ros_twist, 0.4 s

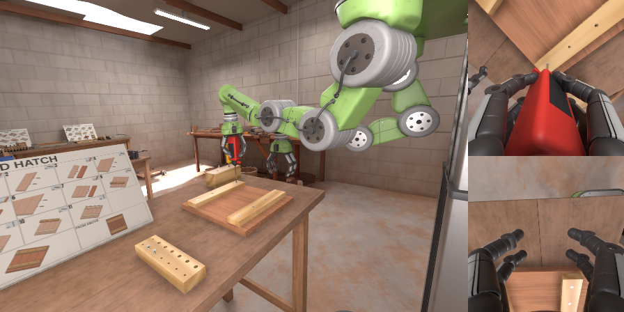R 460 -131 74, 0 0 -100, -100 2 0, 63, tips 19 -39 146, 18 40 146, -18 39 146, -18 -39 146. L 608 19 169, -1 -6 -100, 67 74 -5, 17, tips 22 15 144, 18 -18 145, -18 -16 145, -18 18 145. Base. Camera -10 708 364, 65 -73 -21, -75 -66 -6

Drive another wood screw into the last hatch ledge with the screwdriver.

right_twist: {linear: {x: 0.000, y: 0.000, z: 0.000}, angular: {x: 0.00, y: 0.00, z: 0.00}}
right_gripper: {position: 0.064}
right_thumb: {thumb_x: 0.000, thumb_y: 0.000, thumb_z: 0.000}
right_index: {index_x: 0.000, index_y: 0.000, index_z: 0.000}
right_middle: {middle_x: 0.000, middle_y: 0.000, middle_z: 0.000}
right_ring: {ring_x: 0.000, ring_y: 0.000, ring_z: 0.000}
left_twist: {linear: {x: 0.000, y: 0.000, z: 0.000}, angular: {x: 0.00, y: 0.00, z: 0.00}}
left_gripper: {position: 0.002}
left_thumb: {thumb_x: 0.000, thumb_y: 0.000, thumb_z: 0.000}
left_index: {index_x: 0.000, index_y: 0.000, index_z: 0.000}
left_middle: {middle_x: 0.000, middle_y: 0.000, middle_z: 0.000}
left_ring: {ring_x: 0.000, ring_y: 0.000, ring_z: 0.000}
cmd_vel: {linear: {x: 0.000, y: 0.000}, angular: {z: 0.000}}
